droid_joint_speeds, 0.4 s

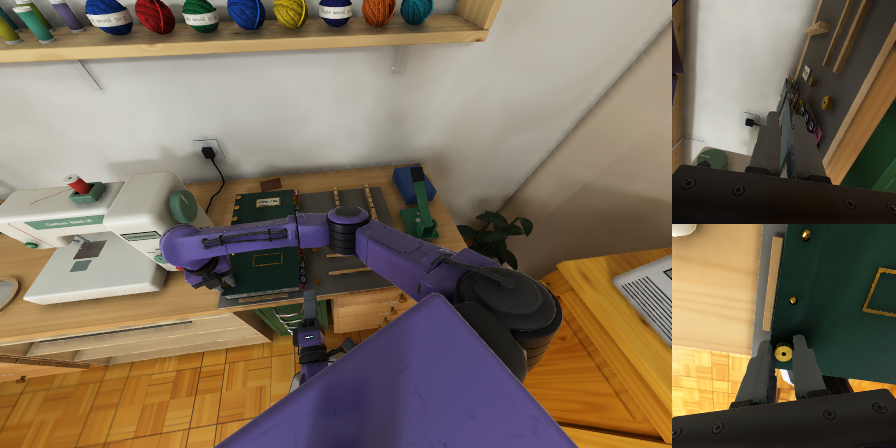R joints 66 -2 102 72 -78 -116 -67, 471 102 825, 0 0 -100, -6 -100 0, 21. L joints -1 23 101 113 111 -66 -157, 318 -82 827, 91 -41 0, -4 -9 -99, 13. Torso joints 718. Base. Head -31 54. Camera 113 -38 1424, 50 -31 -81, -52 -85 0

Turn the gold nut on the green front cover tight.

[0.07, 0.01, -0.08, -0.01, 0.05, 0.08, 0.99, 0.90, 0.00, 0.00, 0.00, 0.00, 0.00, 0.00, 0.00, 0.86, 0.001, 0.000, 0.000, 0.000, 0.00, 0.00]
